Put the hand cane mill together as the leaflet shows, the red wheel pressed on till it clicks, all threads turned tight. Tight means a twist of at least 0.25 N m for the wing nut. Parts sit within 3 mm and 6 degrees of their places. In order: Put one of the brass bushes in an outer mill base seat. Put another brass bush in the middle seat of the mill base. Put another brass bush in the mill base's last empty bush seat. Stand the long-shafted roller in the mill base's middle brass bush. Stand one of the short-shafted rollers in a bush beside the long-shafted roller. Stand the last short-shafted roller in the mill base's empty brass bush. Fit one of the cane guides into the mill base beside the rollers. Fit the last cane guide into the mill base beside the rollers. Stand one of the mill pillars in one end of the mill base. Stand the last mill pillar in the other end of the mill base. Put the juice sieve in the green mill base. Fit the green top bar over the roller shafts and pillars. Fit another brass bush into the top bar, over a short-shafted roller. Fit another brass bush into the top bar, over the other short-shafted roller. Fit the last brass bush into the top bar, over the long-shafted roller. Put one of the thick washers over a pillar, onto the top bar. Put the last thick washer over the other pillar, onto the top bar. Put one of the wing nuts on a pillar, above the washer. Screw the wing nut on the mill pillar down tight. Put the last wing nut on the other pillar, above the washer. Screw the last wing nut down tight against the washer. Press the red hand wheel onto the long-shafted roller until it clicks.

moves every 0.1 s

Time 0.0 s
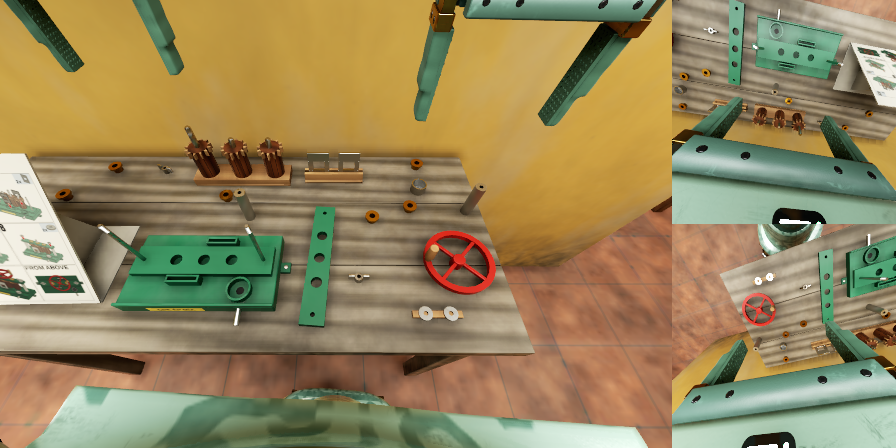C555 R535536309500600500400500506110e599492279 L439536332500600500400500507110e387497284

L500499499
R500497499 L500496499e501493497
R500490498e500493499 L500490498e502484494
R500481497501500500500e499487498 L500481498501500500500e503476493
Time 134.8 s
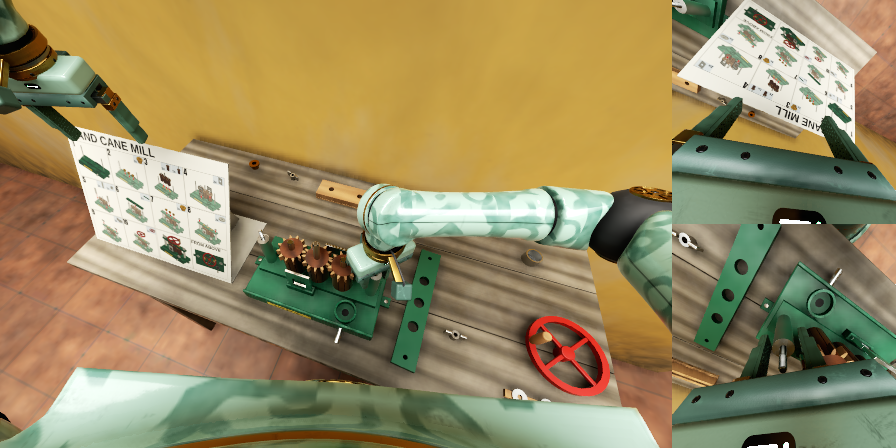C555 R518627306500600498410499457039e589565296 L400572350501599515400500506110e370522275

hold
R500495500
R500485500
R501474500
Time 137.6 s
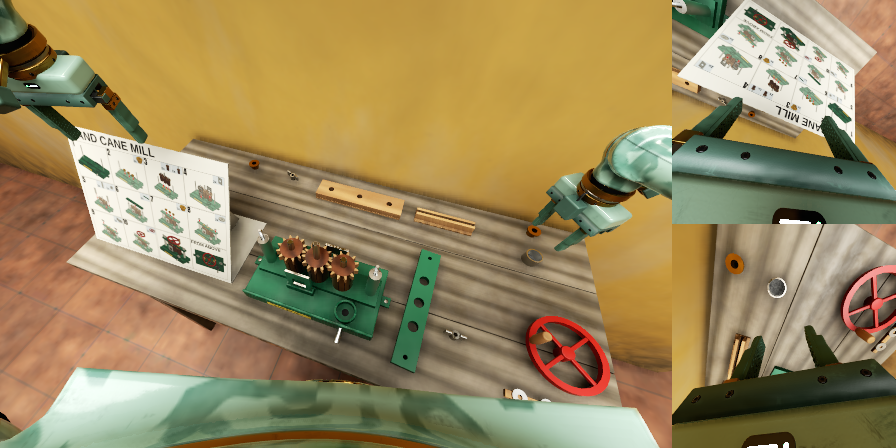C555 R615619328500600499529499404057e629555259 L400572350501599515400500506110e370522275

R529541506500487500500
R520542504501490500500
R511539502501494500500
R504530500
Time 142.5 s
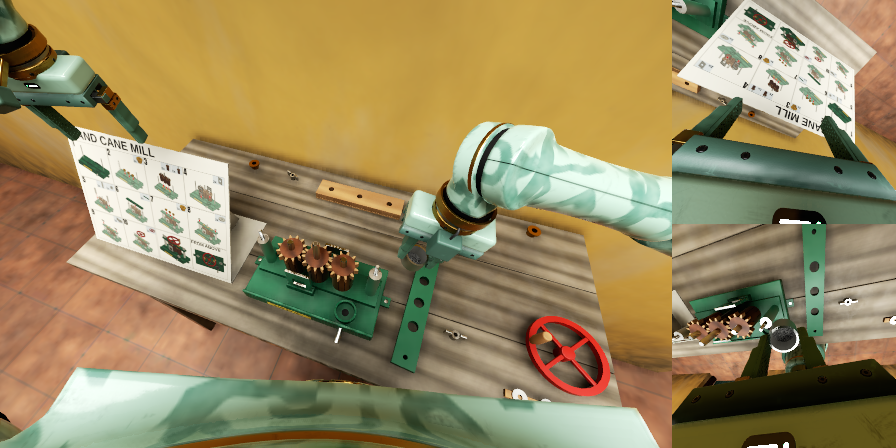C555 R529598303484599503594516471038e607560287 L400572350501599515400500506110e370522275

R451510485501488502500
R455521486501489503500
R464533487501491503500e469537499
R473542490501494502500e476543488
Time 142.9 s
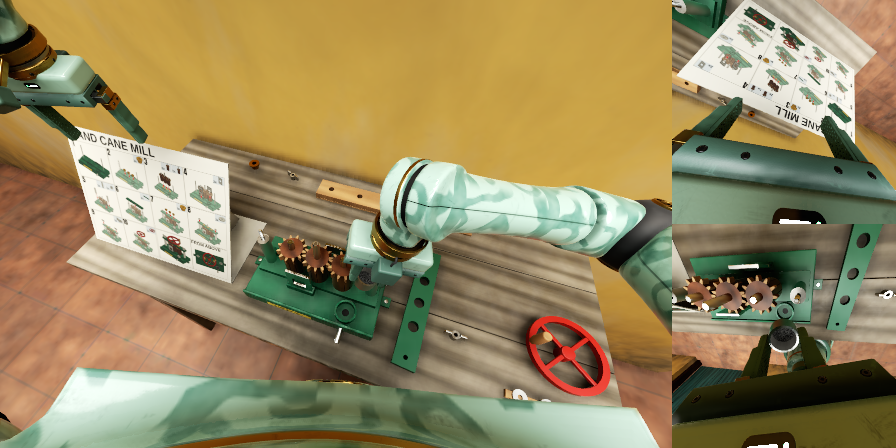C555 R510607297482598502597518487038e590569293 L400572350501599515400500506110e370522275

R482548493501496501500e485542480
R489550496501497501500e492538475
R495545497e497531476
R499537498e500523479
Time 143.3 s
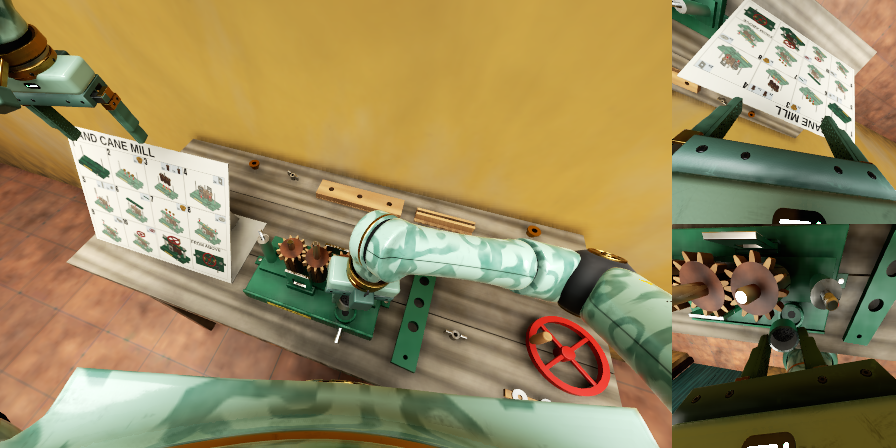C555 R504627295480598501598520492038e585585285 L400572350501599515400500506110e370522275

R501525500
R502515500
R502509500
hold
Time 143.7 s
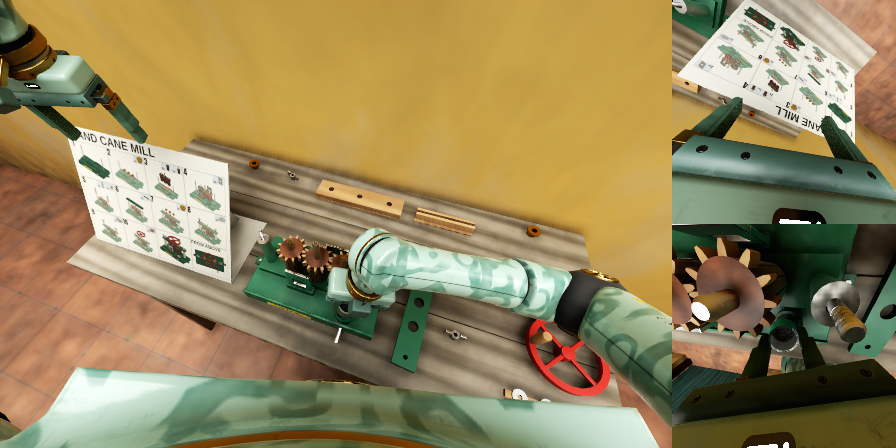C555 R504635295480598502598520492038e585589280 L400572350501599515400500506110e370522275

R500501500
hold
hold
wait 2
R501503499501499500500
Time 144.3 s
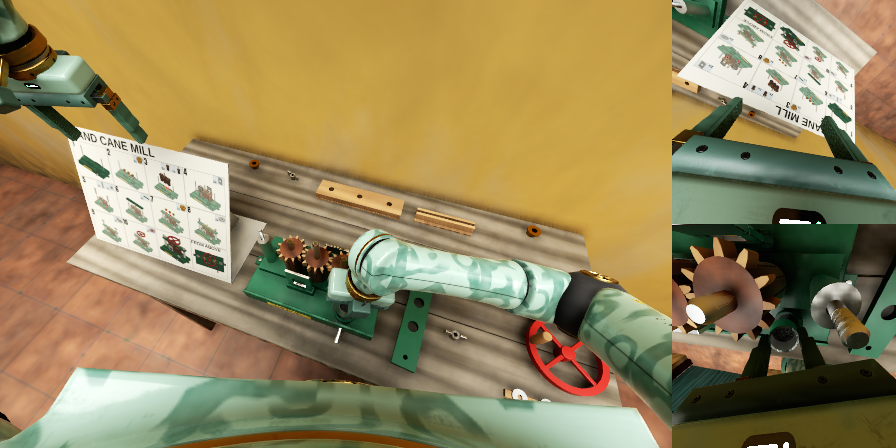C555 R504635295480598502598520492038e585589280 L400572350501599515400500506110e370522275

R501506499502499500500
R501507498
R501506499
R500505499
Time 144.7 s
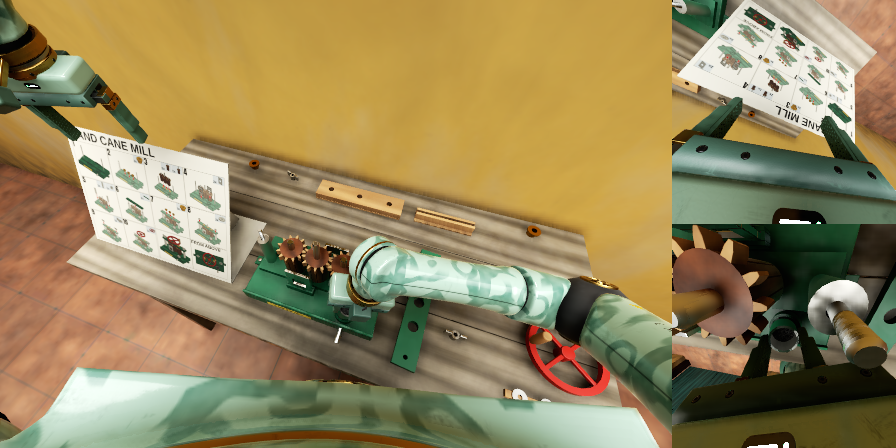C555 R504638295480598503598520493038e585591279 L400572350501599515400500506110e370522275

R500505500
R502504499
R503503499500500498500
R501502499500500493500
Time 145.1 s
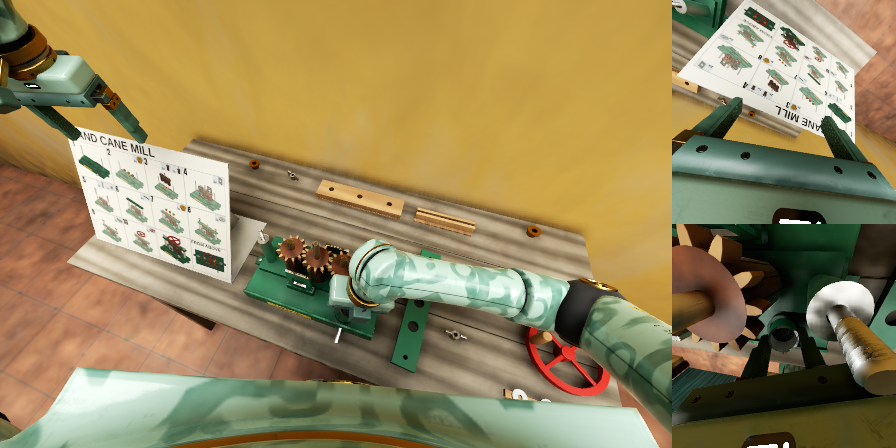C555 R504640295482598503598518493038e585591278 L400572350501599515400500506110e370522275

R500503500499500487500
R500504500499500486500
R499504500500499489500
R499505499
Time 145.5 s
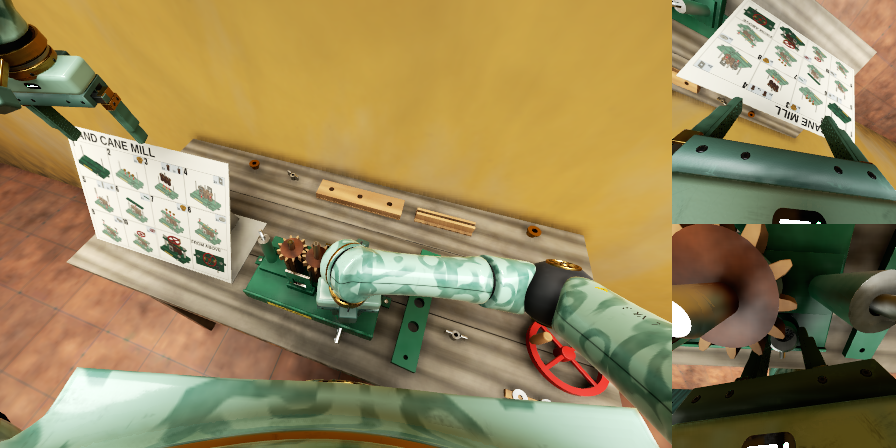C555 R504642295500600502600500494038e576589284 L400572350501599515400500506110e370522275

R500505499500500499500
R500503499
R500502499
hold
hold
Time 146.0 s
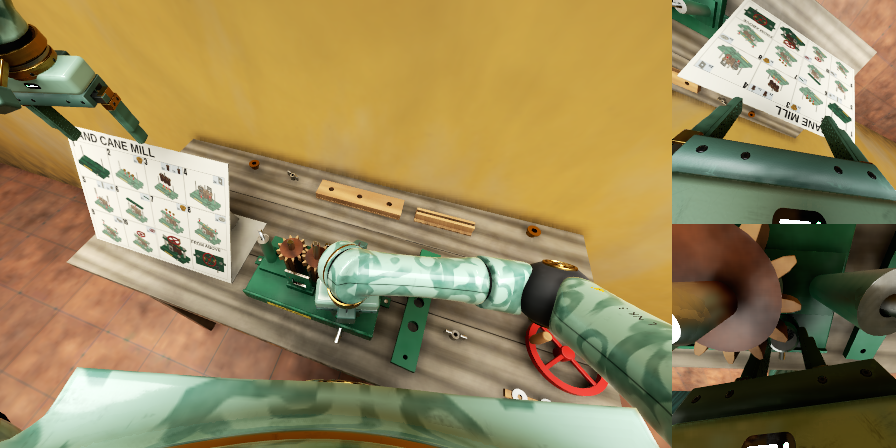C555 R504642295500600502600500494038e575589284 L400572350501599515400500506110e370522275

hold
R501501500
R501500500500500500514
hold
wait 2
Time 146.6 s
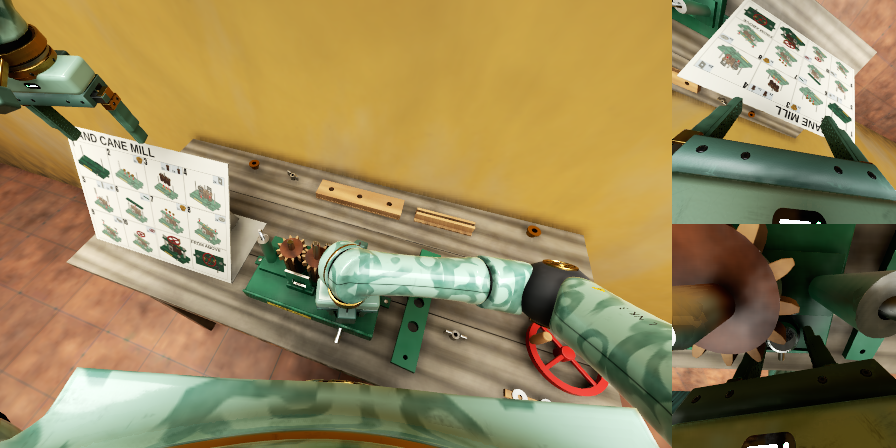C555 R504643295501600502600500494052e575589284 L400572350501599515400500506110e370522275

R500498499
R500491500
R502482499
R507474493500502500500e507489508
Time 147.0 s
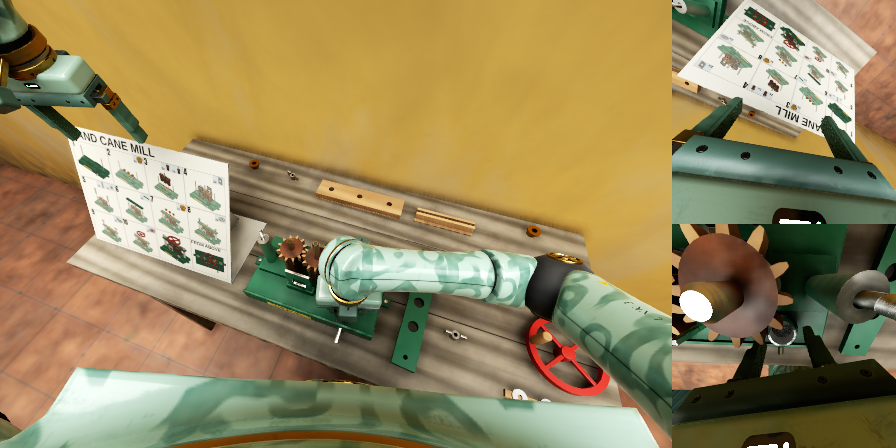C555 R505637294500600502600500493052e576587286 L400572350501599515400500506110e370522275

R516472486500505500520e515487507
R529483482499508500500e528491498
R541497483499511500500e540496485
R547504494499512500500e546496478
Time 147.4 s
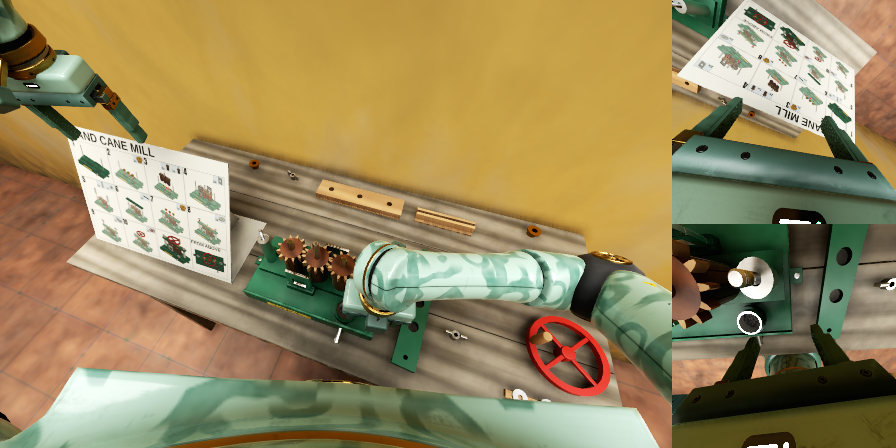C555 R519632287500600502598500480072e587584285 L400572350501599515400500506110e370522275

R549505507499511500500e546492476
R547505518499509500500e541489478
R544505524499508499500e534488480
R540509527499507499500
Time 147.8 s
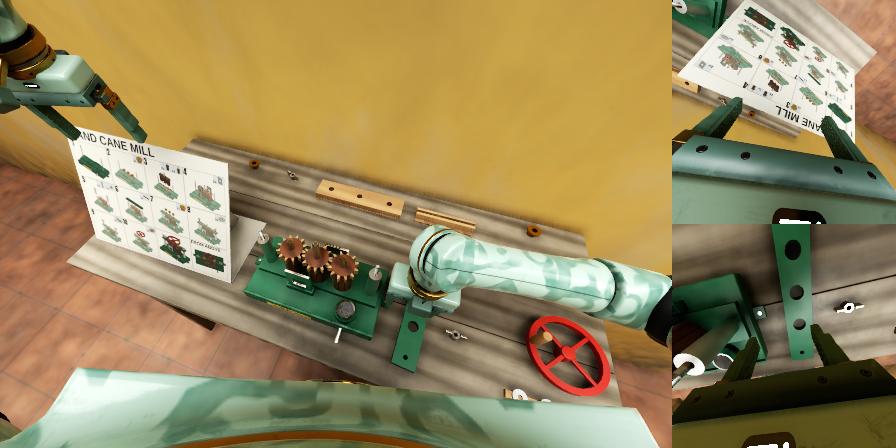C555 R538634296500600500594500467072e605580275 L400572350501599515400500506110e370522275

R535514526499506500500
R524521517500504500500
R512524508500502500500
R503520502
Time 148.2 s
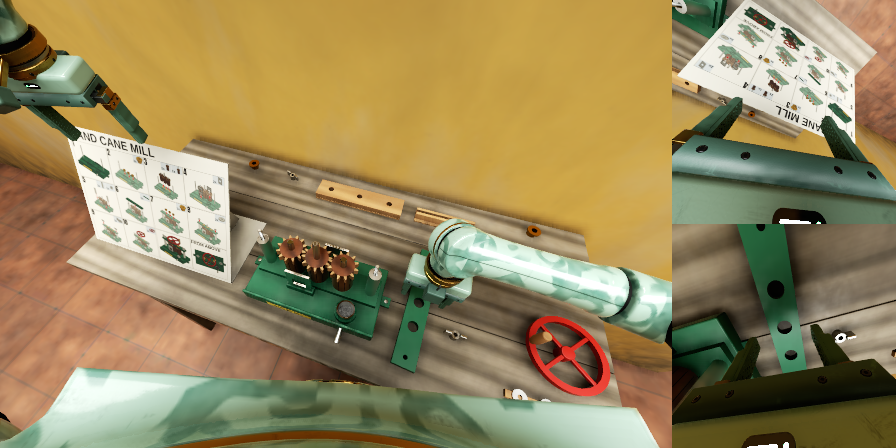C555 R547643302500600499592500462072e610579269 L400572350501599515400500506110e370522275

R500513500
R500507500
R500504499
hold
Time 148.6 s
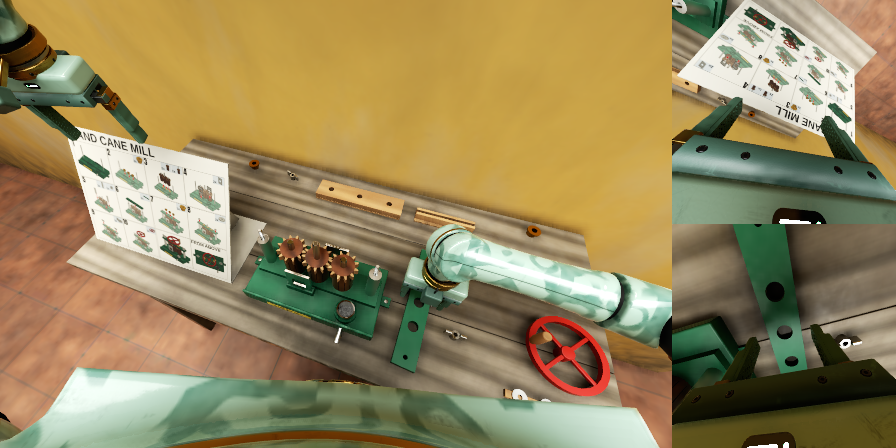C555 R547646302500600500593500462072e609581268 L400572350501599515400500506110e370522275

hold
hold
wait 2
R500507499500501500490
R500514498501502500500
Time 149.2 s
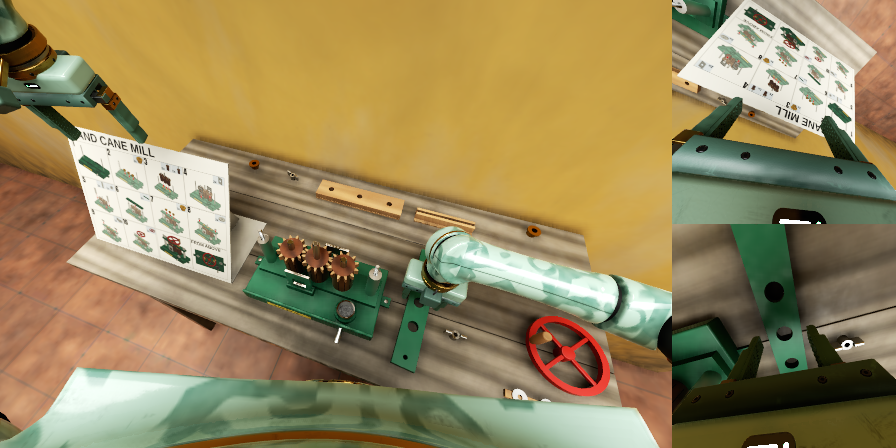C555 R547648302500600500592500461062e609582268 L400572350501599515400500506110e370522275

R499516498
R500514499
R500508500
hold
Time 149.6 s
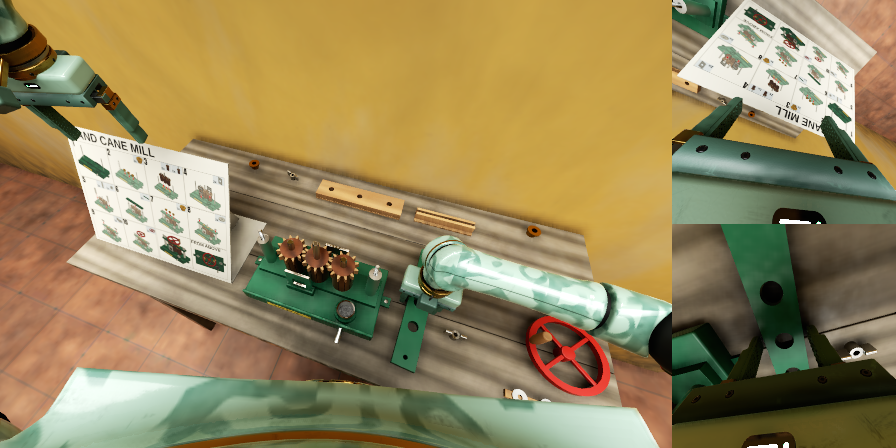C555 R547653302500600501592500461062e608584266 L400572350501599515400500506110e370522275

hold
R500500499500500500460
R500500499500500500460
R500500500500500500460
R500499500500500500490
R500498500500500500490
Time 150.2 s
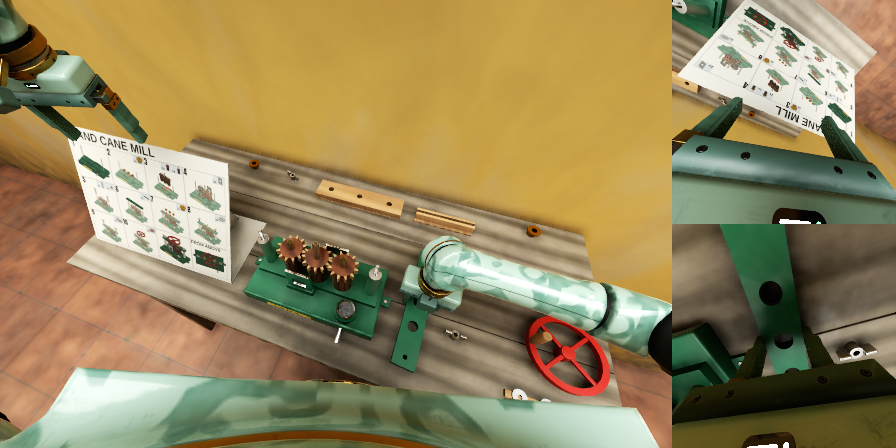C555 R547653302500600500592500461050e608584266 L400572350501599515400500506110e370522275

R500490500500500500490
R500478500
R498463501500499500500
R496450501500497500500
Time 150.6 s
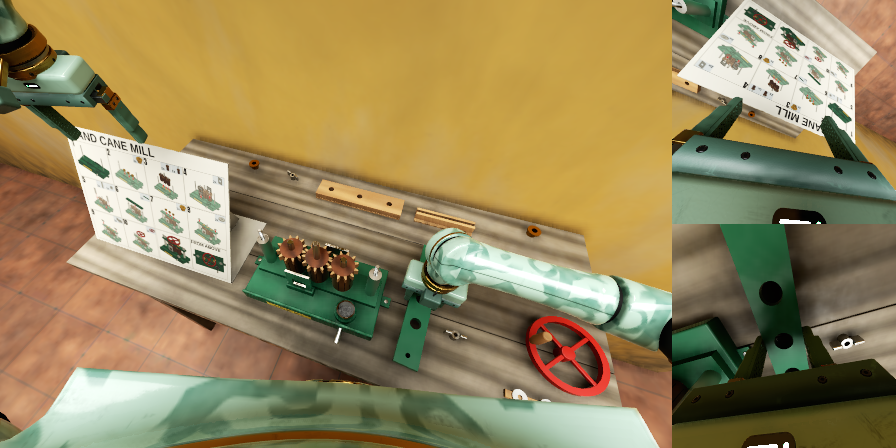C555 R546645302500600500592500461050e610581268 L400572350501599515400500506110e370522275

R493445503500494500500
R489446504500491500500
R484448504500488500500
R481451505500485500500
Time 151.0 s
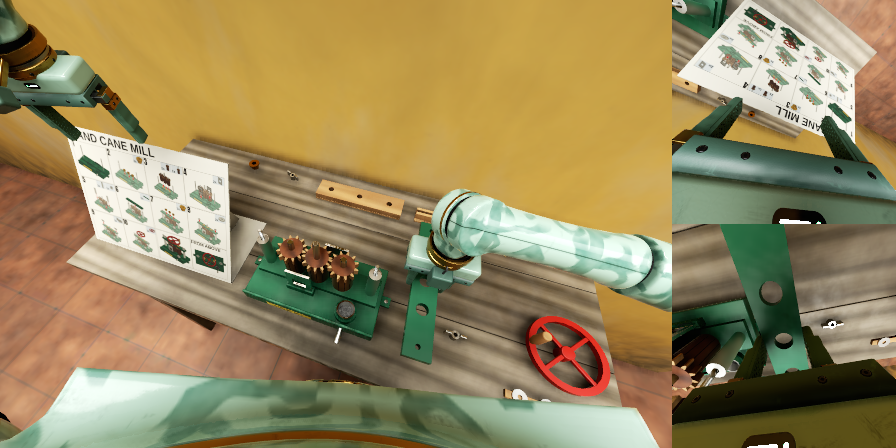C555 R542622303500600500596500473050e610570278 L400572350501599515400500506110e370522275

R478459506500483500500
R477467506500482500500
R476474505500482500500e477490523
R477478505501482500500
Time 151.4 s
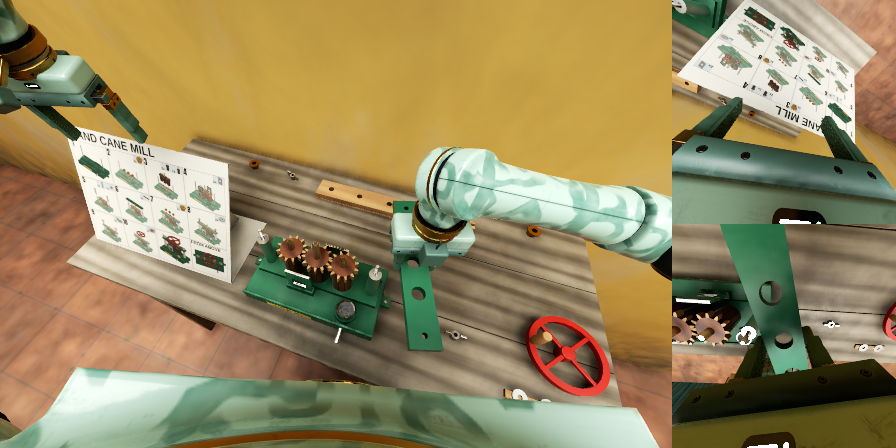C555 R533608305500600500600500499050e602563289 L400572350501599515400500506110e370522275

R477482505501482500500
R477485505500482500500
R477489505500482500500
R477491505500482501500
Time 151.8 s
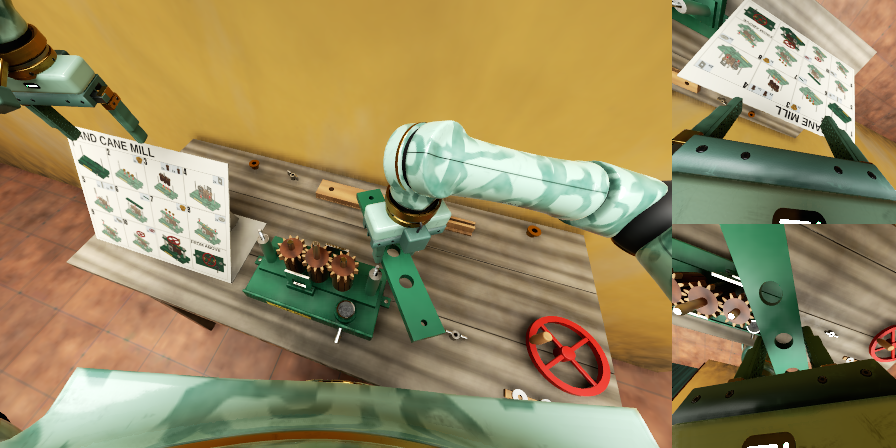C555 R523602308501600500596499527050e592561296 L400572350501599515400500506110e370522275

R478492505500482501500
R478492505500482500500
R477493505500482500500
R477494505501483500500
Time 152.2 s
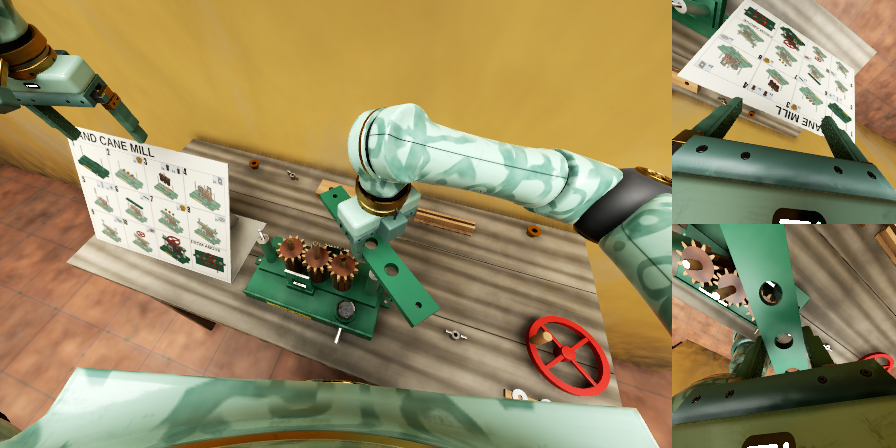C555 R513599310501600500585500553050e582560301 L400572350501599515400500506110e370522275

R477495505501483501500
R478495505500482501500e476507503
R478496505500482500500
R477496505500482500500
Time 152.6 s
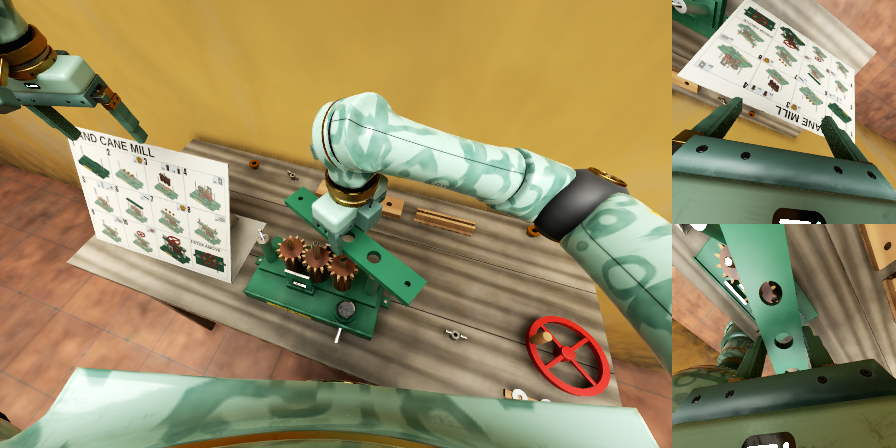C555 R503598313501600500567500574050e571563303 L400572350501599515400500506110e370522275

R477497504500482500500
R478499504500482501500
R478503504500483501500
R480507504501484500500e480506499
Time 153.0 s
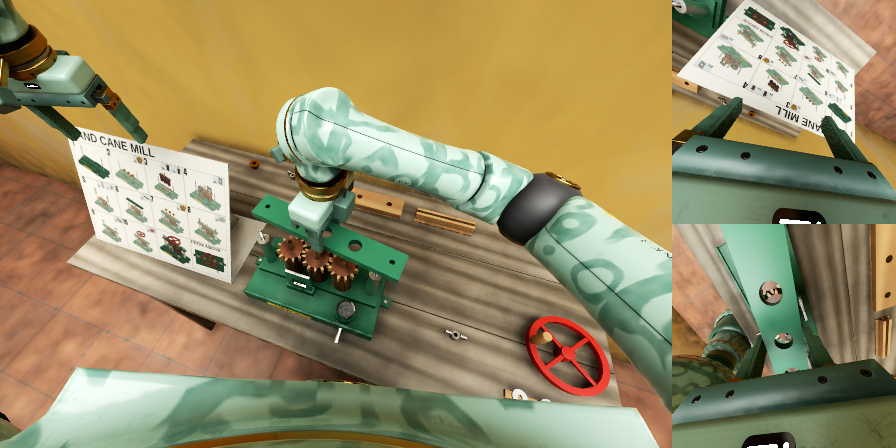C555 R493599315500600499545500590050e561565303 L400572350501599515400500506110e370522275

R485513503501488500500e486509497
R492517502500494500500e492515493
R498515500500498500500e497514492
R500511499e500510494
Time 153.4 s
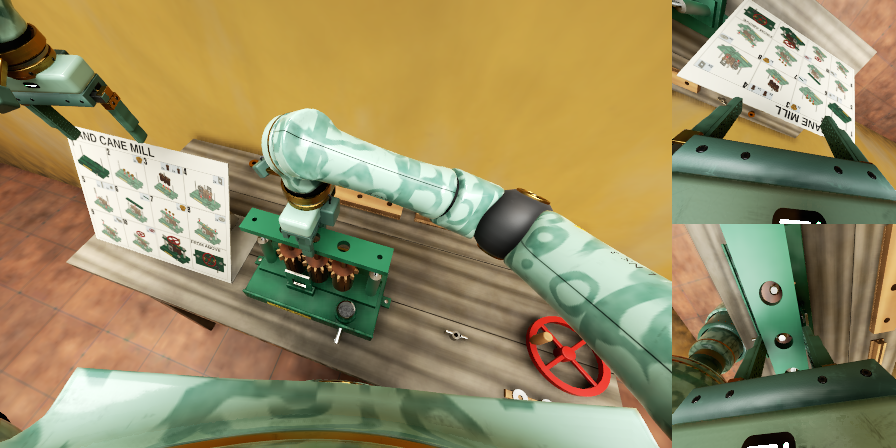C555 R489605317501600500533500594050e556570300 L400572350501599515400500506110e370522275

R500506499e501506497
R500503500e501503499
Re501501500
hold
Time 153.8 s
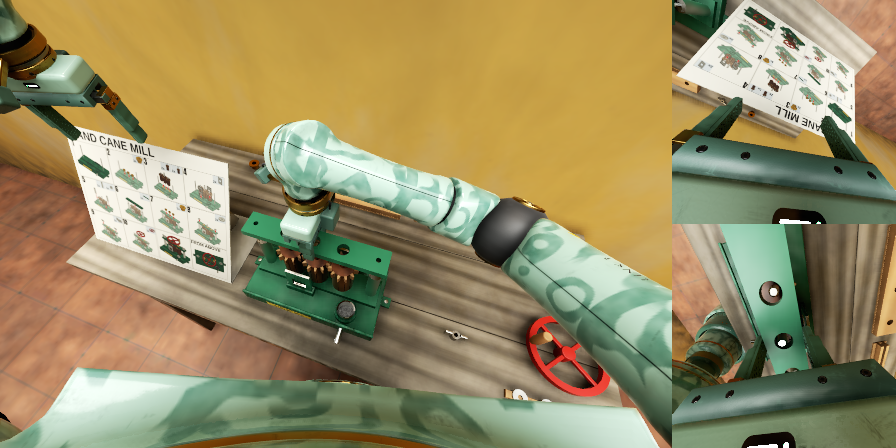C555 R489608317501600500533500594050e556572299 L400572350501599515400500506110e370522275

hold
hold
hold
R502501498501500501500
R502505498
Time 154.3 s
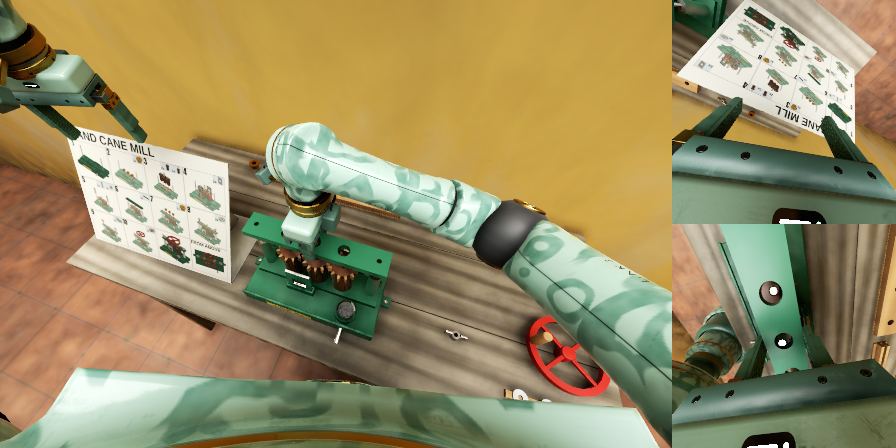C555 R489609316500600501533499594050e556573299 L400572350501599515400500506110e370522275

R502507498
R501507499
R500506499
R500507499
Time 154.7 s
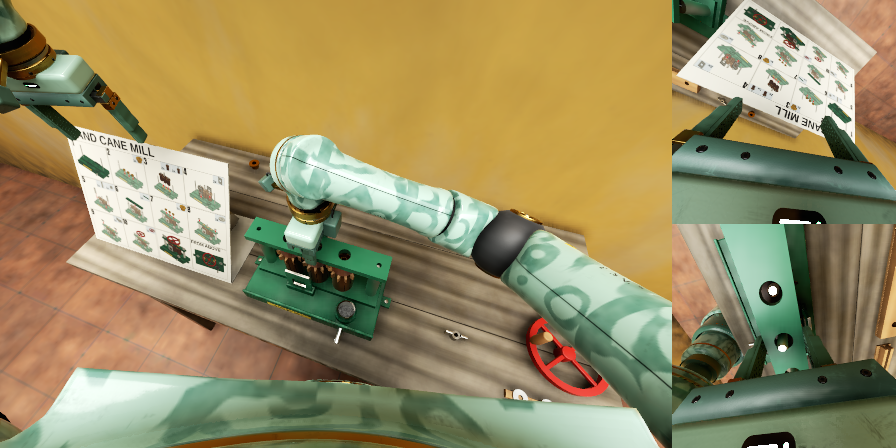C555 R489612316500600501533499594050e557576297 L400572350501599515400500506110e370522275

R500503499
hold
hold
R500501498502500500500
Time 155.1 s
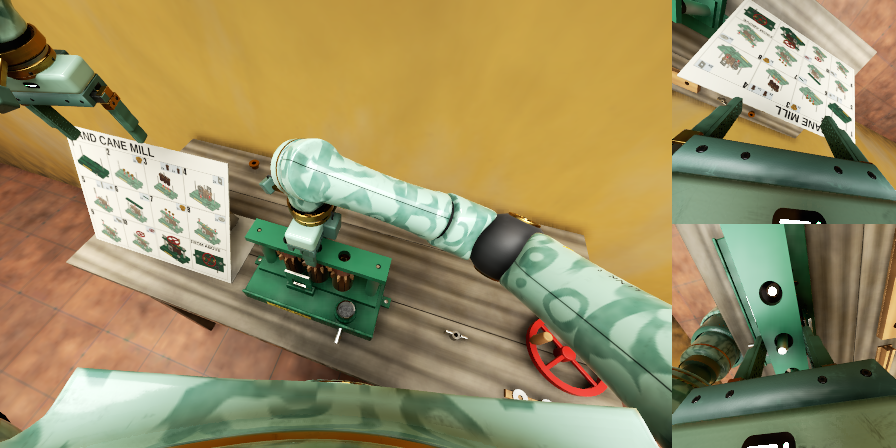C555 R489613316500600502533499594050e556577296 L400572350501599515400500506110e370522275

R499503498504500499500
R499505497
R499505497
R498504498
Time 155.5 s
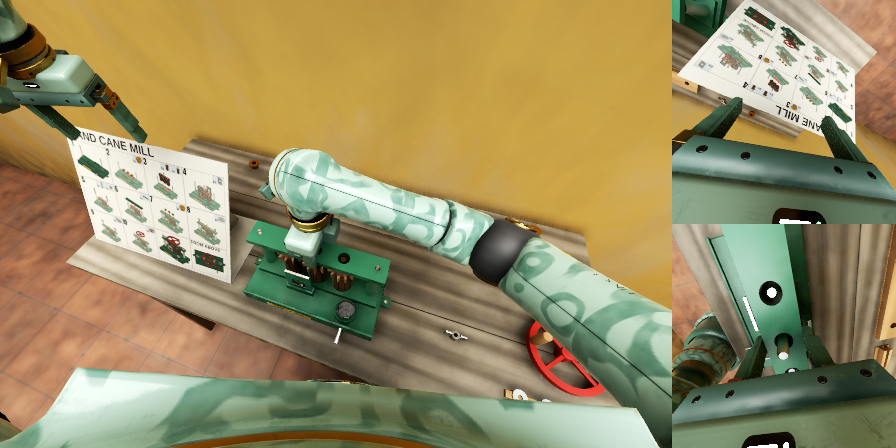C555 R489616316501600505533495594050e556579295 L400572350501599515400500506110e370522275

R497501498
R500499497
R504499496
R503501496498500501500
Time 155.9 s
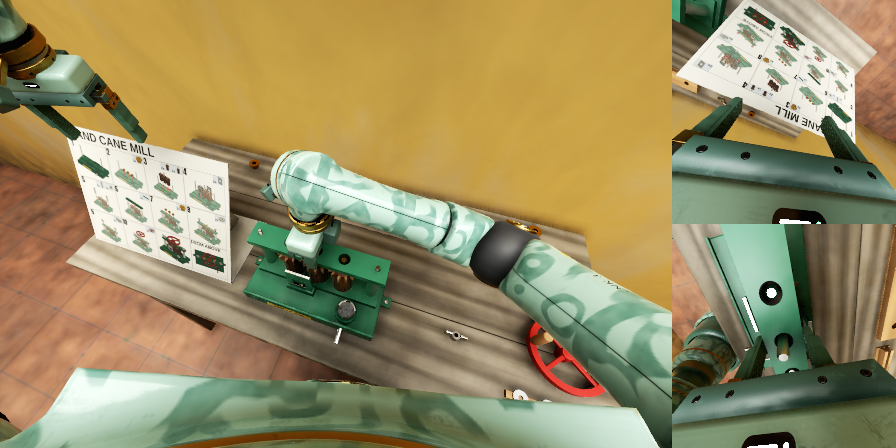C555 R490616316500600505533495594050e557579295 L400572349501599515400500506110e370522275

R501503498497500501500
R500505498497500501500
R500507499
R500506499499500500500
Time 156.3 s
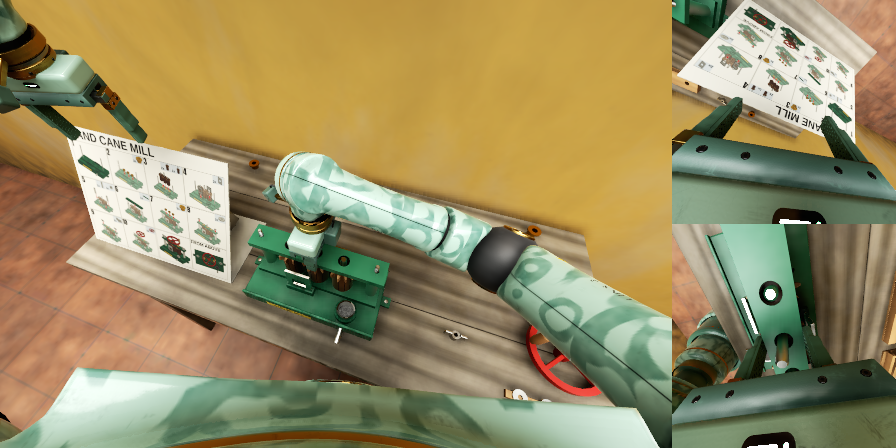C555 R489619316499600502533499594050e556581294 L400572350501599515400500506110e370522275

R500502499499500500500
hold
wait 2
R500504499
R500506500
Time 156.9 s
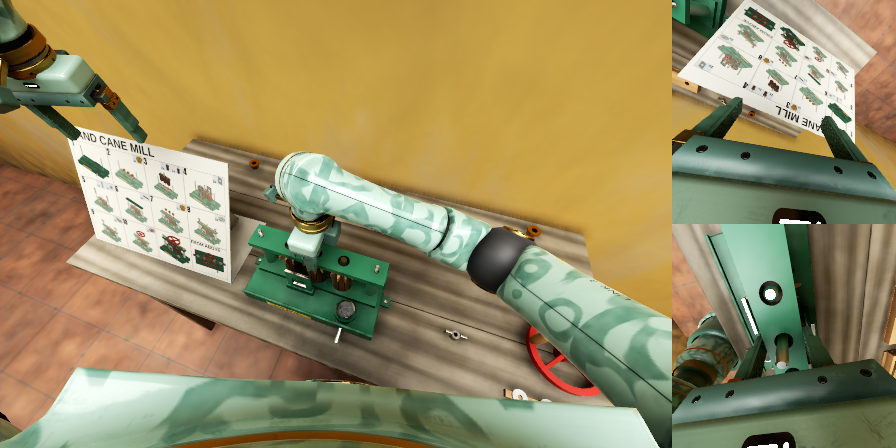C555 R489619317499600501533499594050e556581294 L400572350501599515400500506110e370522275

R500508500
R500510500
R500511500
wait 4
R500514501
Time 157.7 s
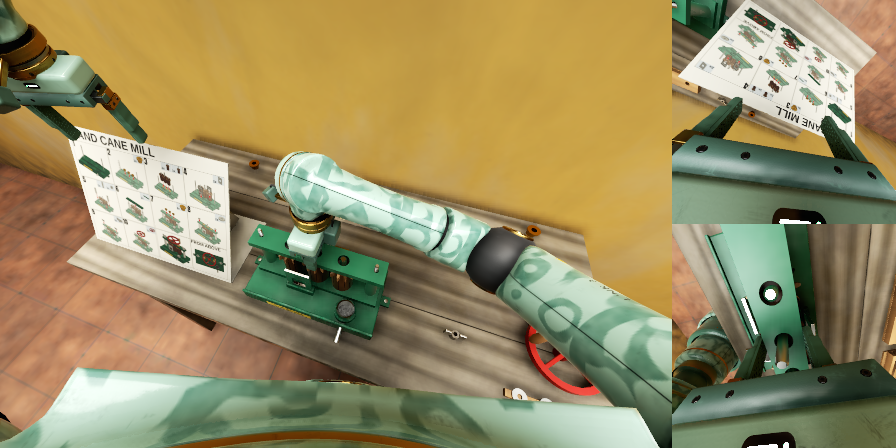C555 R489619317499600501533499594050e556581294 L400572350501599515400500506110e369522276

R500517501500500500500
hold
R499499502
hold
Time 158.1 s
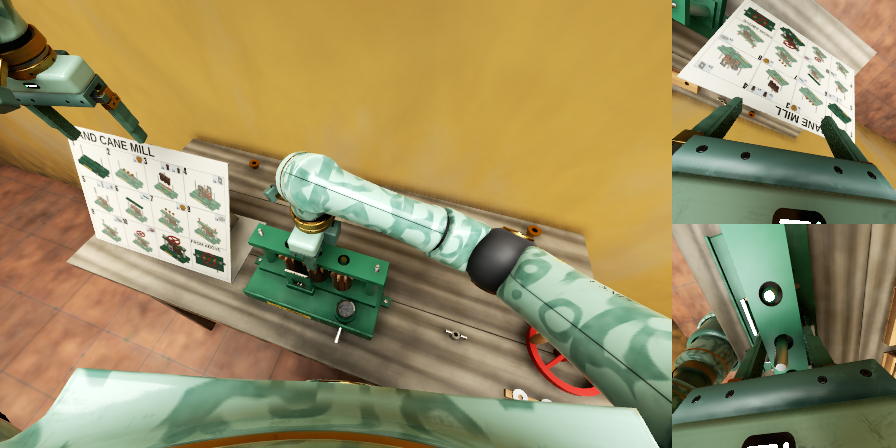C555 R489619317499600501533499594050e556581293 L400572349501599515400500506110e370522275

hold
hold
R500498500500500500500
hold
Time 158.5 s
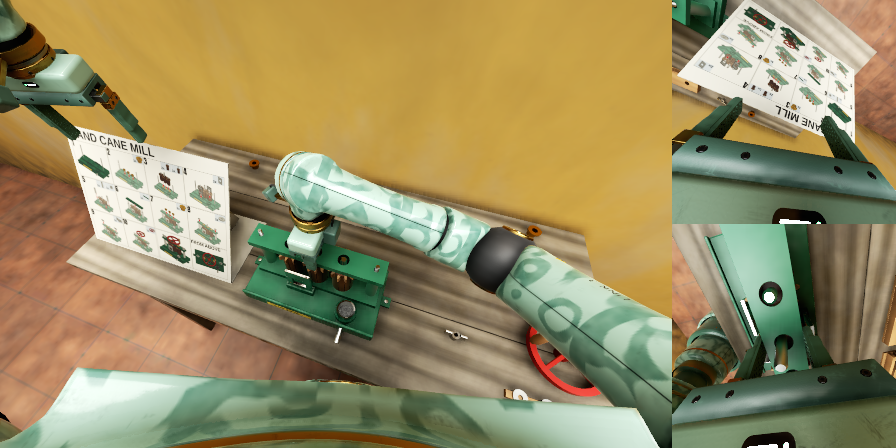C555 R489619317499600501533499594050e556581294 L400572350501599515400500506110e370522275

R500495500
R500490500
R500485500
R500482500
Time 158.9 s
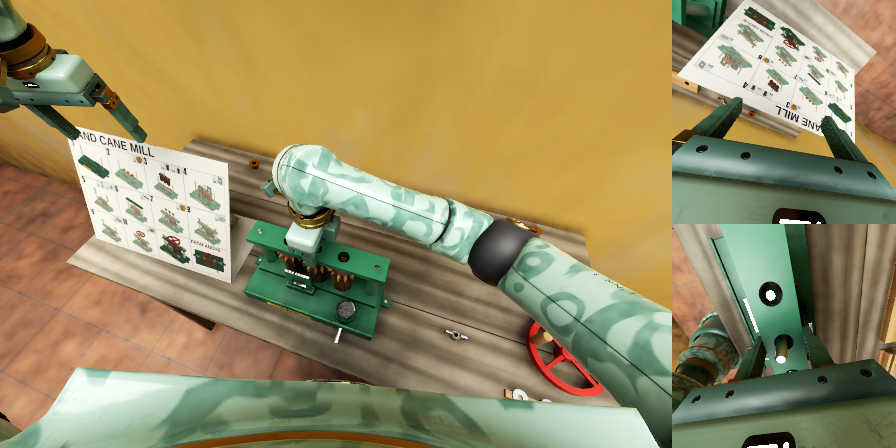C555 R489615317499600501533499594050e556579295 L400572350501599515400500506110e370522275

R500484500
R500487500
R501491500
R501494500
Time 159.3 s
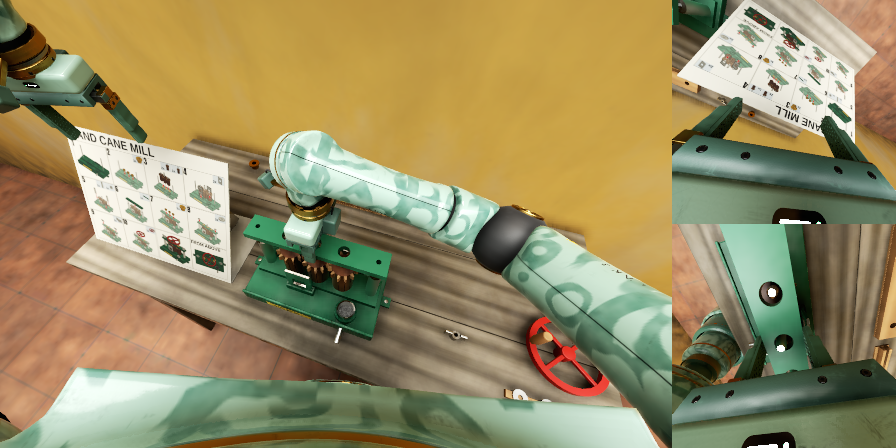C555 R489611317499600501533499595050e557575298 L400572350501599515400500506110e370522275

R500496500
hold
hold
R500499499
R501501498500500501500
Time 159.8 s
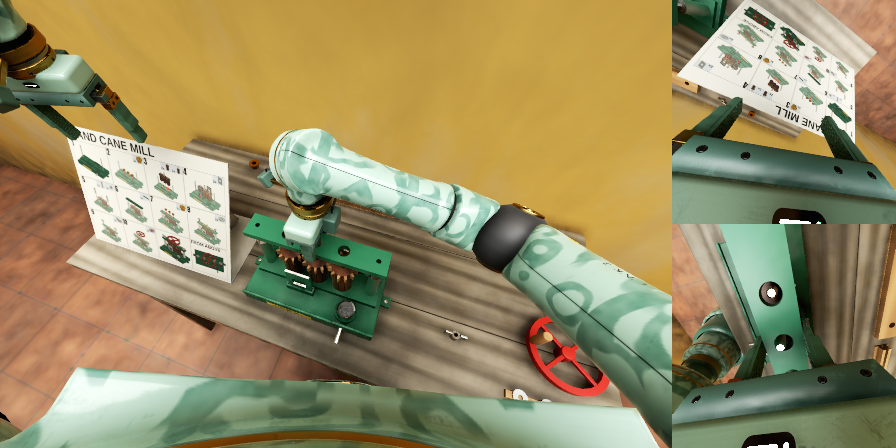C555 R489611317499600501533499594050e557574298 L400572350501599515400500506110e370522275

R501504498
R501506498
R500505499
R500502499
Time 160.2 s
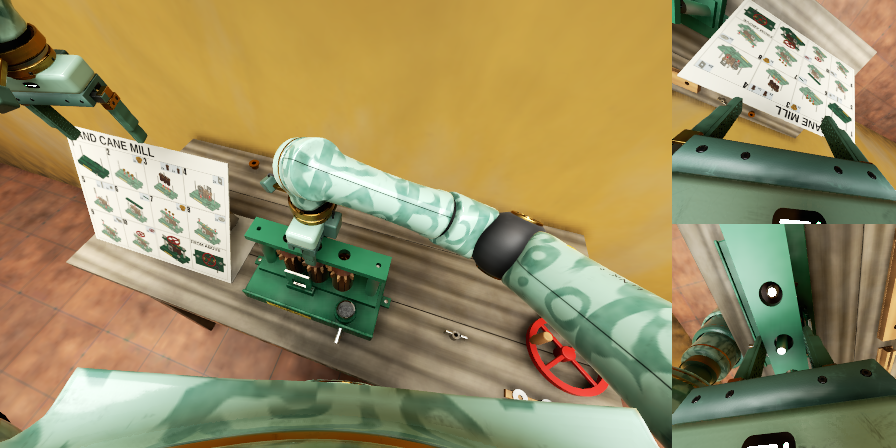C555 R489613317498600501533500594050e557577297 L400572350501599515400500506110e370522275

hold
hold
R500501498502500500500
R500504498504500499500e499508494
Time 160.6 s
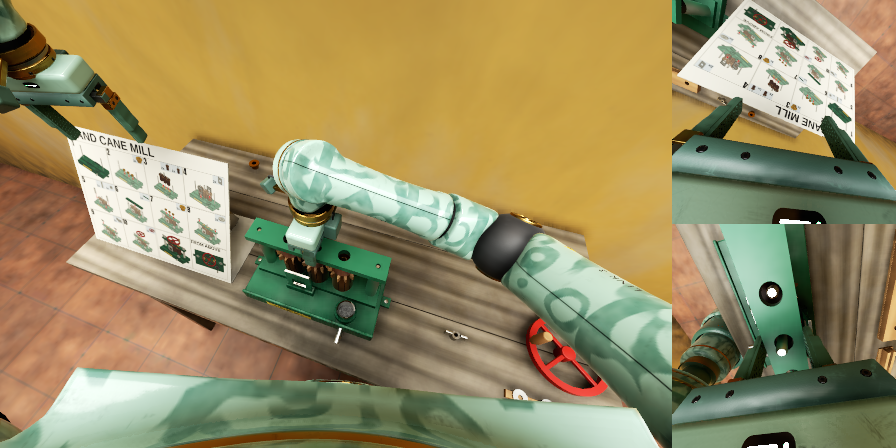C555 R489614316498600502533498594050e557578296 L400572350501599515400500506110e370522275

R500506498503500499500e498508494
R499505498
R498503498500500500500
R497502499
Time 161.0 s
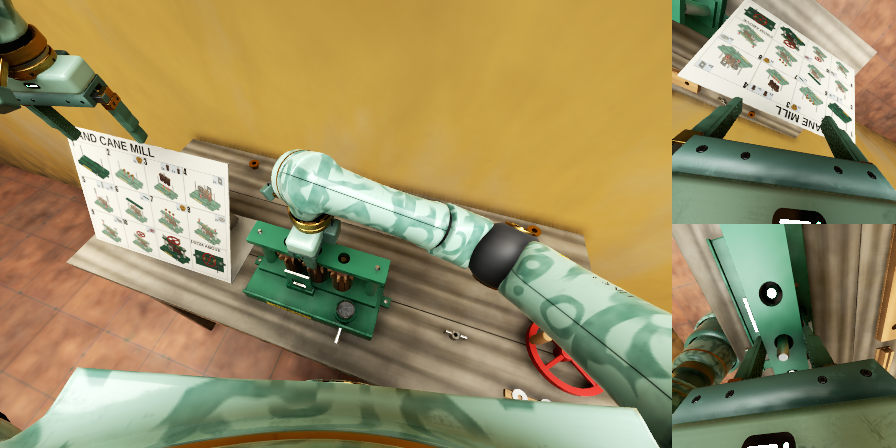C555 R489616317500600505533495594050e556580294 L400572350501599515400500506110e370522275

R500501497
R505499496
R504500497498500501500
R502503498497500501500
